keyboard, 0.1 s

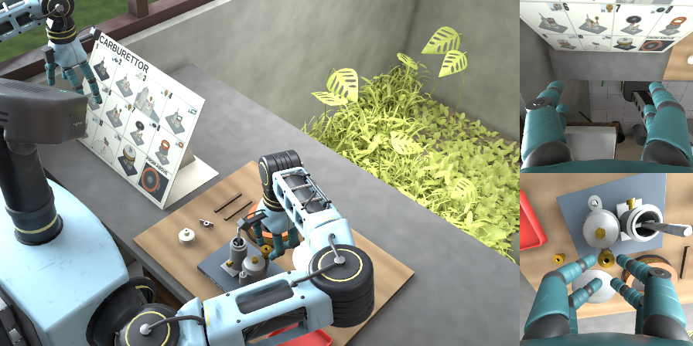R 70 949 776, 0 100 0, -56 0 83, 26, tips 19 -21 130, 19 21 131, -19 13 128, -19 -14 128. L -393 780 1078, 0 100 0, 73 0 -69, 112, tips 19 66 131, 19 -66 131, -19 -66 131, -19 66 131. Base. Camera 1054, 3 69 72, 100 -4 0

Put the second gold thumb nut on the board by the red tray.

R> s4 e13 thumb 0 -1 1 middle 0 2 1 ring 0 -1 1
